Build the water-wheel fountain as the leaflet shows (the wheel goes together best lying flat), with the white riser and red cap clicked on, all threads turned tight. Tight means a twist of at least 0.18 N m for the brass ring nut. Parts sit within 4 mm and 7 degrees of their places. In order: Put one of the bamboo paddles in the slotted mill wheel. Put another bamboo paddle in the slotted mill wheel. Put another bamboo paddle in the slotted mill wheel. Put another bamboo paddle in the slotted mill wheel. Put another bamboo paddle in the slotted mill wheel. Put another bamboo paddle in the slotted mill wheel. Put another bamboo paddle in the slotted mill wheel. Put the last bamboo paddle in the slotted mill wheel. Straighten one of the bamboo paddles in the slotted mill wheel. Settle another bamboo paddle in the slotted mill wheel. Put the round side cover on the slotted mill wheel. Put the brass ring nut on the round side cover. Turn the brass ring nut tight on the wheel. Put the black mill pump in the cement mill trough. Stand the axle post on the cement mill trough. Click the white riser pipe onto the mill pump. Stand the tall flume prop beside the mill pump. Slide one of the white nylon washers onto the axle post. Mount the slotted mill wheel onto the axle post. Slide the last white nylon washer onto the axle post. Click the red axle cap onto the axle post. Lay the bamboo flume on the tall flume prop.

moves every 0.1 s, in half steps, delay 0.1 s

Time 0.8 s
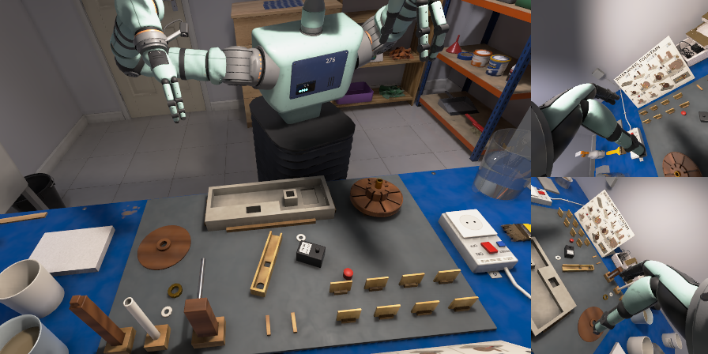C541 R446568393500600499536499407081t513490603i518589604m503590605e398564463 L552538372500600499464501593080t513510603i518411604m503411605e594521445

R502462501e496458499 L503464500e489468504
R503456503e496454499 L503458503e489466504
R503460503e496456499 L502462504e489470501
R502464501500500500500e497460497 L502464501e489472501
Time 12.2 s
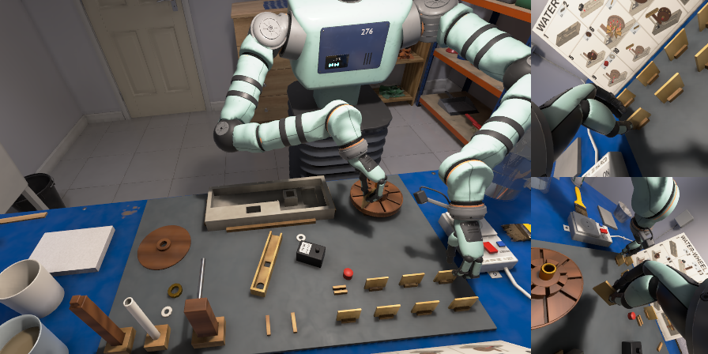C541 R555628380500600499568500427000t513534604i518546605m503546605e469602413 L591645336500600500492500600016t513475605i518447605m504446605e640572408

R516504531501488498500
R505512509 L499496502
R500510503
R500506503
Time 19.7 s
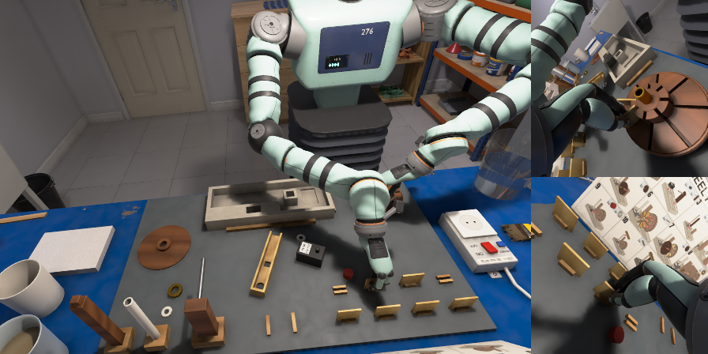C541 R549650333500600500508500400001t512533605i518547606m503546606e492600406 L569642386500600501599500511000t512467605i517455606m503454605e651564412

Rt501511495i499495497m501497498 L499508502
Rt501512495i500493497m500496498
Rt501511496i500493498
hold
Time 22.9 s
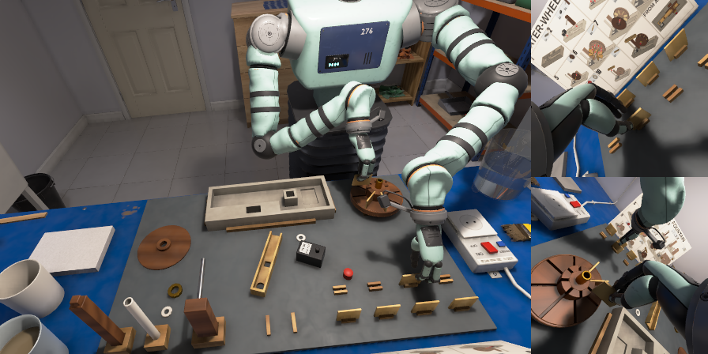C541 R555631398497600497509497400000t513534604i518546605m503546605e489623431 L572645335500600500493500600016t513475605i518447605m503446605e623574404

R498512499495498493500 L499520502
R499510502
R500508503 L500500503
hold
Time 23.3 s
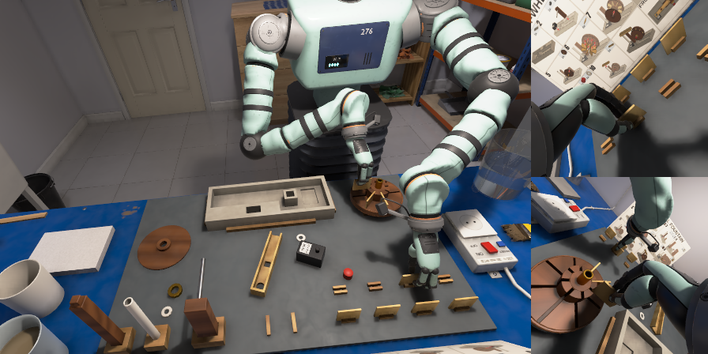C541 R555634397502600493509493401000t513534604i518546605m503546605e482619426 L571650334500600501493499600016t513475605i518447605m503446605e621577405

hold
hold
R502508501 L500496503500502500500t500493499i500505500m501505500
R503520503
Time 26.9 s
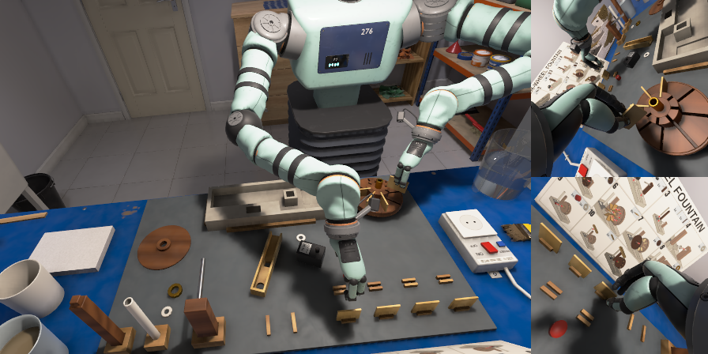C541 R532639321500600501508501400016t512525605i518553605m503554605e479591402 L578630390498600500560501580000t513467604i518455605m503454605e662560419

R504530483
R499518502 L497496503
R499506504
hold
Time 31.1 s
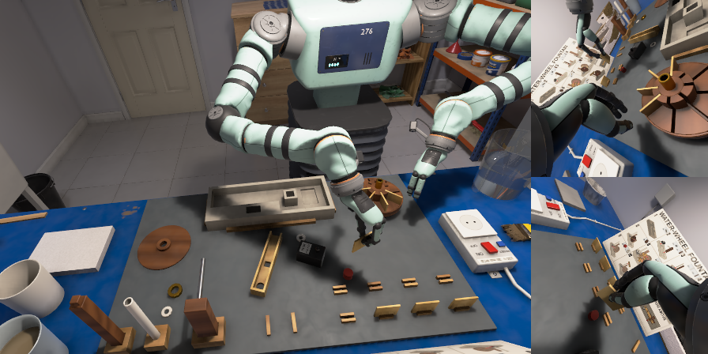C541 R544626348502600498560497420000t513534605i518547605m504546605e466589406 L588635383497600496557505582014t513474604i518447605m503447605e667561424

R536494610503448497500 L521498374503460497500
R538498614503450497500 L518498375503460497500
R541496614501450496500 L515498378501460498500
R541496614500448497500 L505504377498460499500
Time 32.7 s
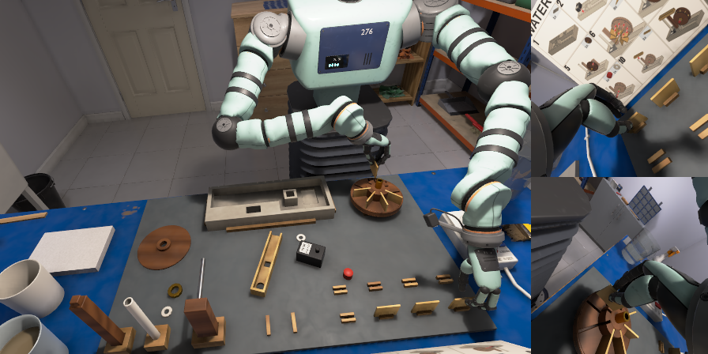C541 R567630412507600502599492509000t513534605i518547605m504546605e469597410 L590644320500600500493500600015t513475604i518447605m503446605e624573404

hold
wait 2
R500504500499494502500 L500508503
R500508500499490504500 L502518501
R500510503500490503500 L502520501
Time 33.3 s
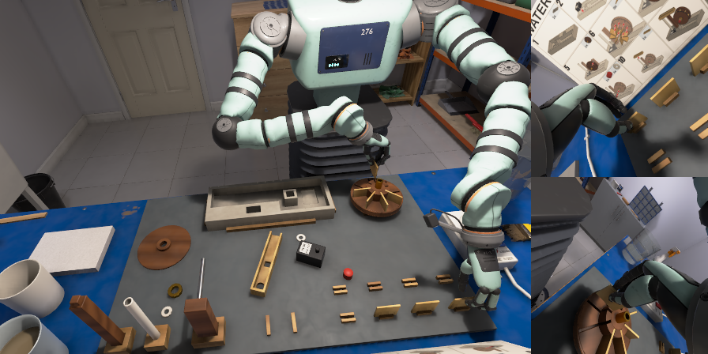C541 R567631411507600502599493511000t513534605i518547605m504546605e469597410 L590645320500600500493500600015t513475604i518447605m503446605e623574404

R500512503499492502500 L500518503
R500510503 L499510504
R500508503 L499500504500500500500
hold
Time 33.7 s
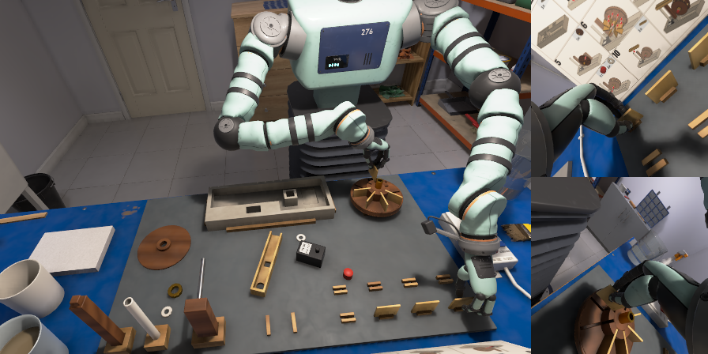C541 R567634411505600502598495517000t513534605i518547605m504546605e470598410 L590650320500600500493500600015t513475604i518447605m503446605e621577405

hold
hold
R500508500 Lt500495500i500504500m500504500
R501520498
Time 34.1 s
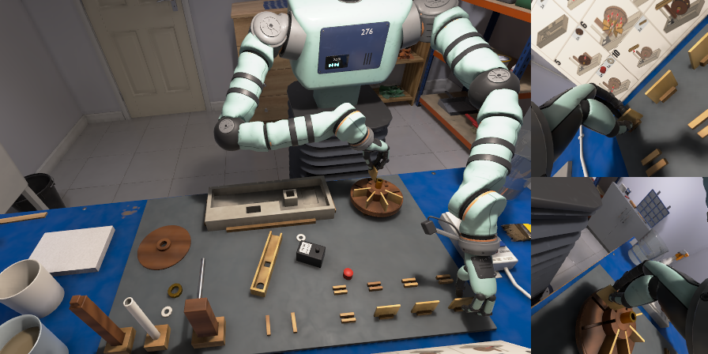C541 R567635411505600502598495517000t513534605i518547605m504546605e470598410 L590650320500600500493500600015t513474604i518447605m503446605e621577405

R500522497 Lt500495500i500505500m500504500
R501520496 Lt500496500i500505500m500504500
R501518496 Lt500496500i500505500m500504500
R500516500 Lt499496500i500505500m500505500
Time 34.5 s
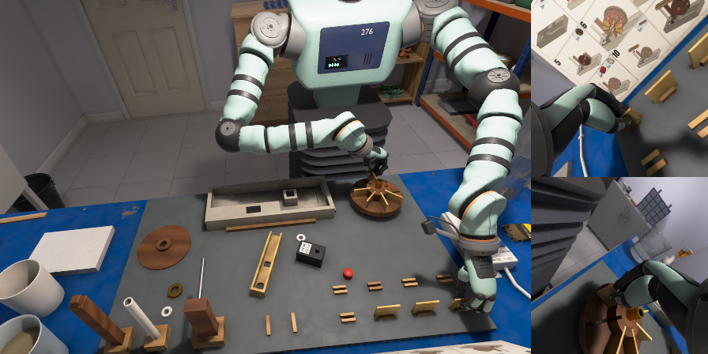C541 R567640410505600502598495517000t513534605i518547605m504546605e470601412 L590650320500600500493500600004t513469605i518453605m503452605e621577405

R500516503 Lt499500500i500502500m500505500
R500514503 Lt500499499m500501500
R500508503 Lt501494498i500504498
Lt501489497i500506498m501501499
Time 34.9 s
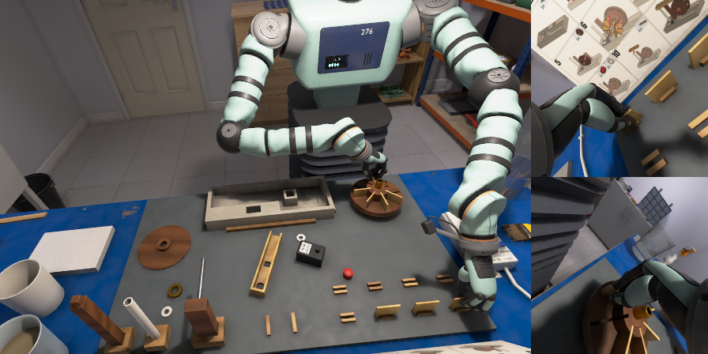C541 R567644410505600502598494517000t513534605i518547605m504546605e470603413 L590650320500600500493500600002t513469605i518455606m503455606e621577405

Lt501487495i499507497m501503498
Lt501488496
R499500502t500508498i500494498m500497499 Li499508497m500504498
Rt500503499i500498499m500499499
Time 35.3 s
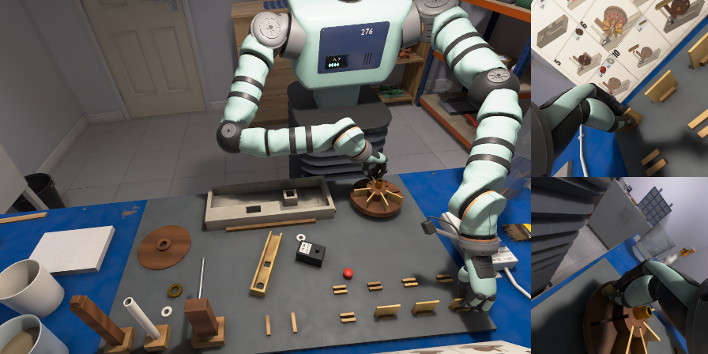C541 R567644410505600502598494517000t513534605i518547605m504546605e470603413 L590650320500600500493500600000t513467604i517455605m504454605e621577405

R499498502t500499500i500501500m500501500 L500494503
Ri500502500m500501500 L500482503
R499494502t500498500i500502500m500502500 L499466507
R499480502t500498500i500502500m500502500 L492450525500506500500
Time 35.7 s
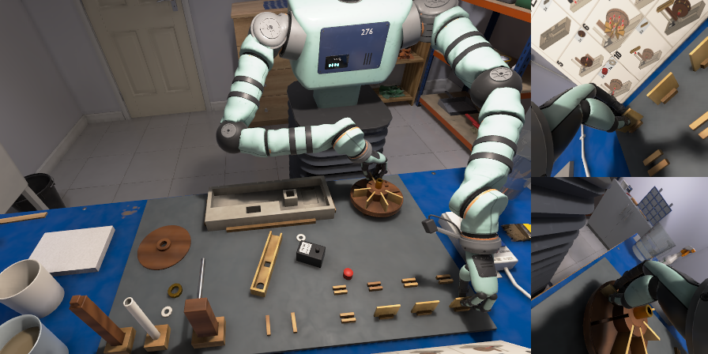C541 R567644410505600502598495517003t513533605i518549605m504547605e470603413 L590648320500600500493500600000t513467604i518455606m503454605e621576404

R496462502t500494500i500505500m500506500 L485438547500512500500e558446501
R471446497502508501500t500493500i500506500m500506500 L478426567499518502500e567436506
R444434490502516501500i500504500m500504500 L474422582500524500500e568438512
R422436475500526500500i500501500 L467424590500526500500e558444514
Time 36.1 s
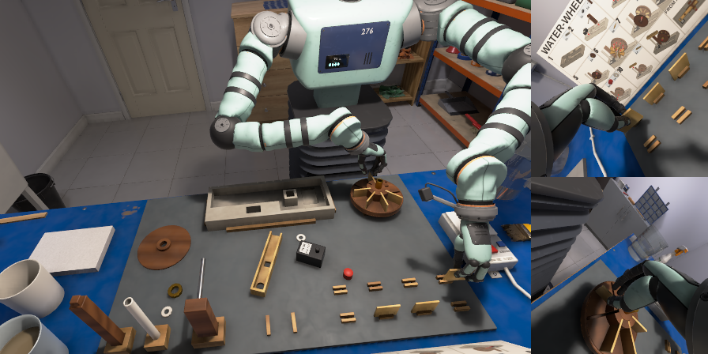C541 R562635409505600502599495513014t513527605i518554605m504553605e467598412 L587634331500600498503502600000t513467604i518455606m503454605e634565405

R412446456502536501500 L466432594502526501500e548450517
R426462426502544501500 L464446600502526501500
R452478401500552503500 L462462606502526501500
R470490385500556503500e498490496 L461480610502526501500
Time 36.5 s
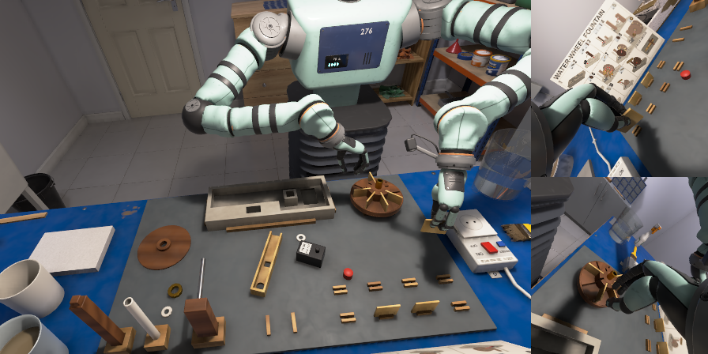C541 R546625396505600501599495484016t513525605i518554605m504554605e451587415 L579621352499600497522503597000t513467604i518455606m503454605e646554409

R481496378500556503500e515500489 L461492613500526500500
R483498379500556503500e524500481 L460498615500524500500
R481496378500556503500e530500476 L459498616502524501500
R484498378499558502500 L459498616502526501500
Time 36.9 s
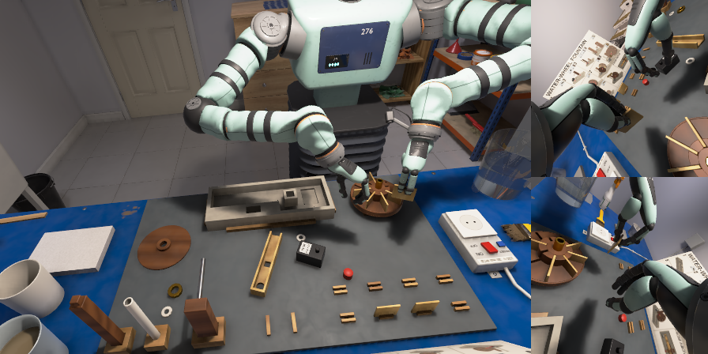C541 R541625370503600501583498444016t513525605i518554605m504554605e452586413 L570619376498600496540505591000t513467604i518455606m503454605e650552411

R491502379497558503500 L458500613500526500500
R506514383497558503500 L461506610500526500500e475514487
R522526386497558503500 L464512603500524500500
R539538392497558503500 L476530573500520500500
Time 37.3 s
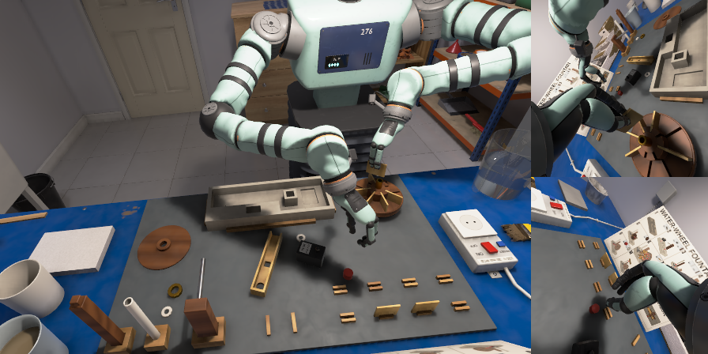C541 R540627343502600501552500415016t513525605i518554605m504554605e464586406 L561620400497600495557506582000t513467604i518455606m503454605e647555409

R550546401497556503500 L487546541502514501500
R554550412496550502500 L495540519502508501500
R550548427496542502500 L499524507
R530542460496526502500 L500512503
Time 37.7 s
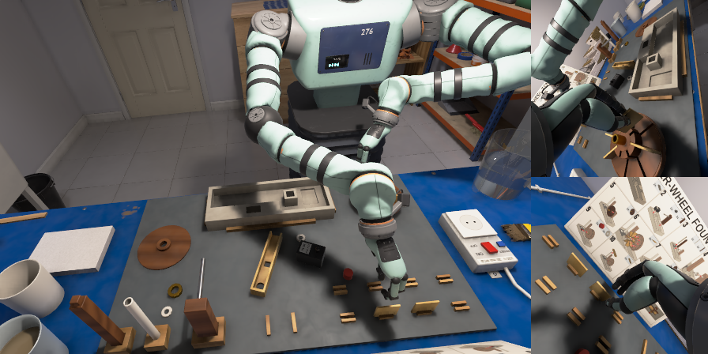C541 R551638321501600502515502401016t513525605i518554605m504554605e492587399 L558629407496600496564506577000t513467604i518455606m503454605e644564408

R509532489 L500506503
R499518502496502502500 L497502503
R499506504
hold
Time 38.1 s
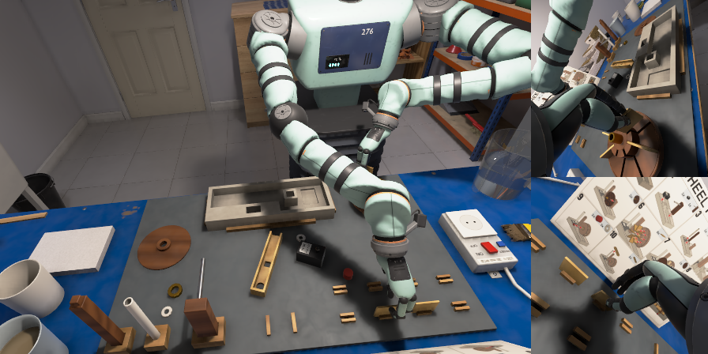C541 R553644318500600500507500400016t513525605i518554605m504554605e506586399 L558630408496600496564506577000t513467604i518455606m503454605e644566408

R500498503
hold
hold
hold
hold
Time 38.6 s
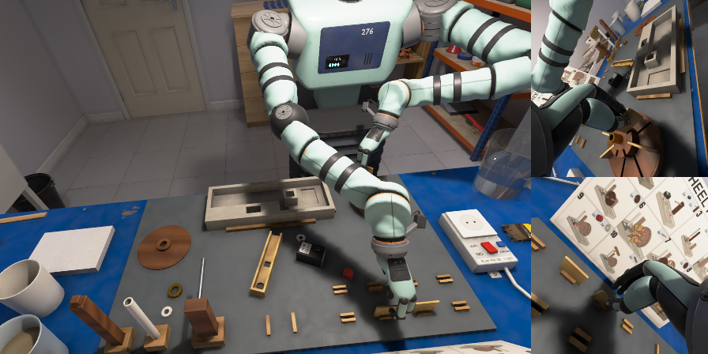C541 R553645318500600500508500400016t513525605i518554605m504554605e506586399 L558630407496600496564506577000t513467604i518455606m503454605e644566409

hold
R498496506
hold
hold
hold
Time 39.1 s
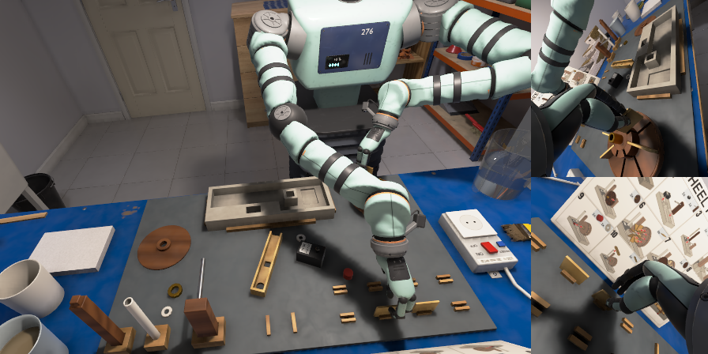C541 R553645318500600500508500400016t513525605i518554605m504554605e506586399 L558630407496600496564506577000t513467604i518455606m503454605e644566409

R497506503 L498504499502502501500
R496516502 L498510496503504503500
R497520503 L500512497
R499518504 L500510497
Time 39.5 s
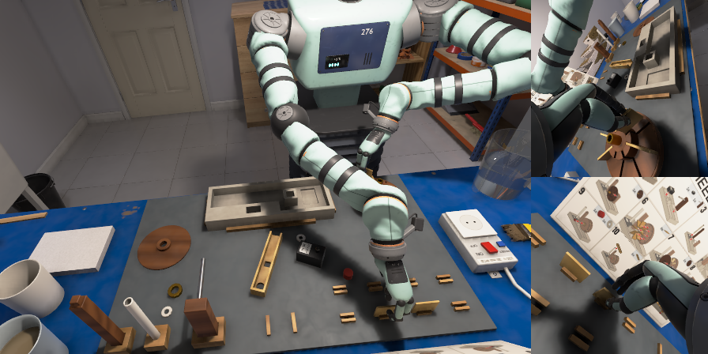C541 R553647318500600500507500400016t513525605i518554605m504554605e507587400 L558632407495600497565505576000t513467604i518455606m503454605e645567409

R497508503 L499510502
L497508503
R499496504 L499504502
hold
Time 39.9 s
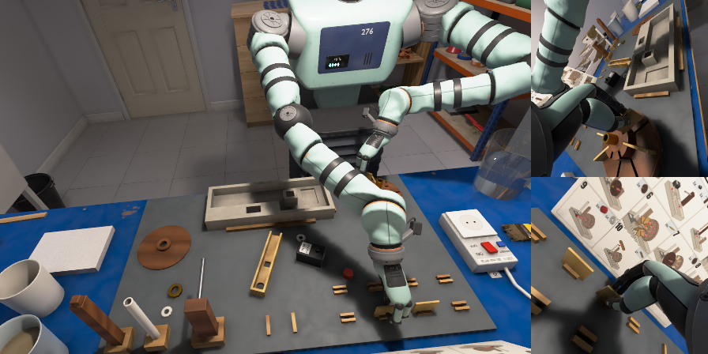C541 R553650318500600500508500400016t513525605i518554605m504554605e509587400 L558635406495600497565505576000t513467604i518455606m503454605e645569409

hold
hold
Rt500507500i500495500m500495500 L500508503
L502518501
Rt500507500i500495500m500495500 L504520498
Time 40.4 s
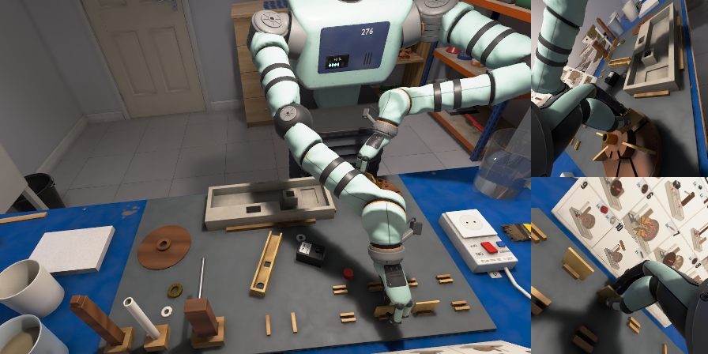C541 R553650318500600500508500400014t513526605i518553605m504553605e509587400 L558636406495600497565505576000t513467604i518455606m503454605e645570410

Rt500506500i499494500m500494500 L505520497e503506503
Rt500506500i500495500m500495500 L504518498
Rt500503500i500494500m500494500 L500516500
Rt500506498i500497499m500499499 L499516502
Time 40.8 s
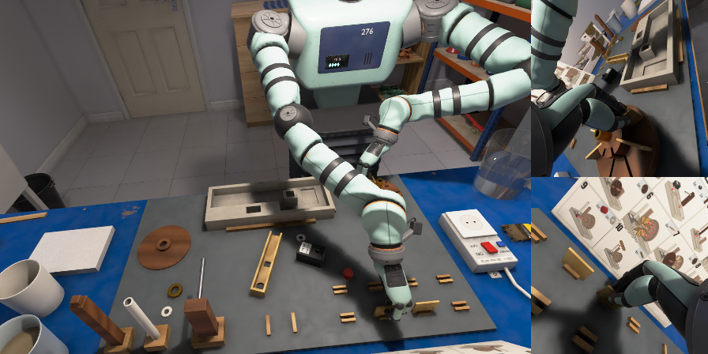C541 R553650318500600500508500400001t513533606i518547606m504547606e509587400 L559641405495600497565505576000t513467604i518455606m503454605e645572410

Rt501510496i499495498m500498498 L499514502
Rt501514494i499493496m500497497 L499508502
Ri499495497
hold
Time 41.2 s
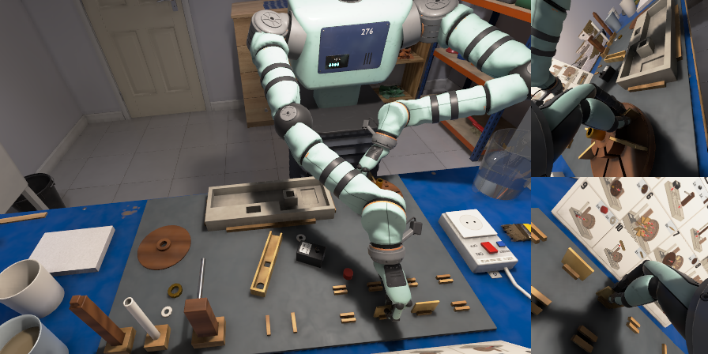C541 R553650318500600500508500400000t513533605i518545606m504546605e509587400 L559644405495600497565505576000t513467604i518455606m503455605e645575411

Ri499493496
Lt501492498i500506498m500503499
L500498503t500497499i500502499m500501499
R499494504 Lt500501500i500499500m500499500
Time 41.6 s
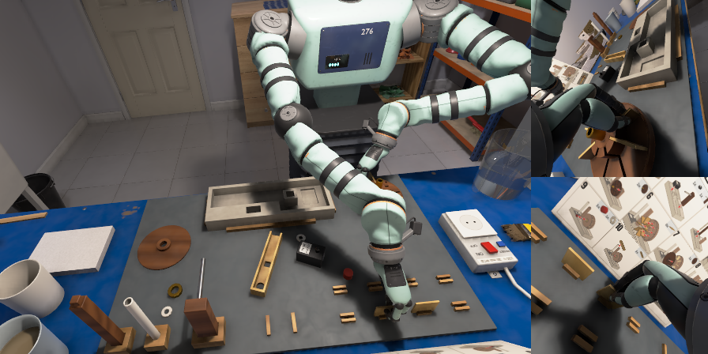C541 R553650318500600500508500400000t513535604i517547605m503547605e509587400 L559644405495600497565505576000t513467605i518455606m503455605e645575411

R499480504t501511496 L500498503t500501500m500498500
R496462507500498500500 L500494503t500502500i500498500m500498500
R487444528500490497500 L500480503t500502500i500498500m500497500
R474432554500484497500e390506498 L503466503t500505500i500493500m500495500
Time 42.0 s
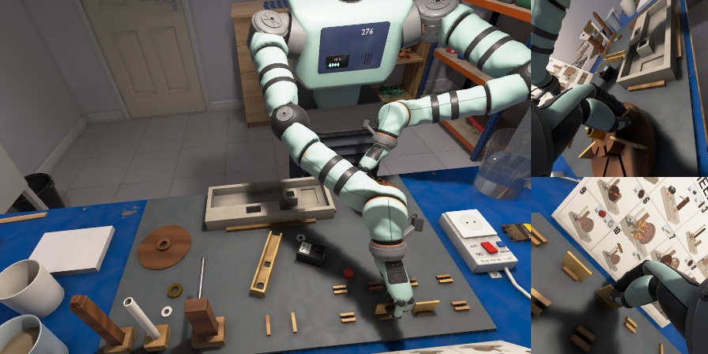C541 R553646318500600500508500400000t513535604i517547605m503547605e506587400 L559644406495600497565505576003t513469605i518453606m503453605e645575411

R460422573500478500500 L524454499501498498500t500505500m500495501
R457418587500472500500 L552448496501496498500
R465422599500468500500 L580454488500490500500m500498500e573438537
R476434607500466500500 L592464470500484500500t500501500
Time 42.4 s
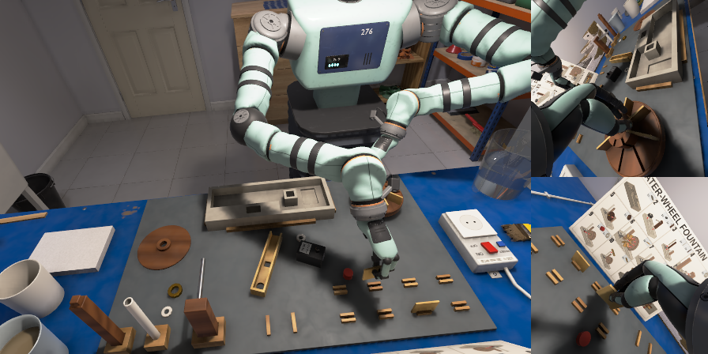C541 R545630332501600498524498403000t513535604i517547605m503547605e480588401 L565635405495600498564505577014t513474605i518447606m503447606e652567413

R496454616503468500500 L576476436501480498500
R512474621503468500500 L549488406503474497500
R522488622503468500500 L529494389501472498500e490474490
R528496624503470500500 L519496386501472498500
